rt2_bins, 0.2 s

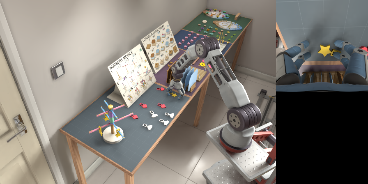R 256 -606 791, 0 0 -100, 48 -87 0, 66, tips 19 -41 143, 18 41 142, -18 41 142, -18 -41 142. Base. Camera 1164 559 2047, -34 -68 -64, -89 45 0

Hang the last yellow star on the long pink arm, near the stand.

0 138 129 128 128 128 128 122 128 128 128 128 128 128 128 128 128 128 128 128 128 128 128
